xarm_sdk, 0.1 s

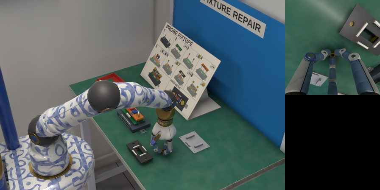R 492 -72 17, -1 1 -100, -15 99 1, 12, tips 0 -14 147, 13 7 147, -12 7 148. Base. Camera -8 -1093 1131, 30 75 -60, 93 -37 0
arm.set_servo_cartesian([492.0, -71.8, 17.0, 179.5, -0.3, -171.6])
arm.set_gripper_position(73)
arm.move_thumb(0.0, -13.9, 147.4)
arm.move_index(12.7, 7.3, 147.5)
arm.move_middle(-11.9, 6.9, 147.8)
base.move(0.0, 0.0, 0.0)

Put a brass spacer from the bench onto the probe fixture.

arm.set_servo_cartesian([492.0, -71.8, 17.1, 179.5, -0.4, -171.6])
arm.set_gripper_position(0)
arm.move_thumb(0.0, -5.3, 142.3)
arm.move_index(1.7, 0.7, 140.4)
arm.move_middle(-0.3, 0.4, 140.2)
base.move(0.1, 0.1, 0.0)
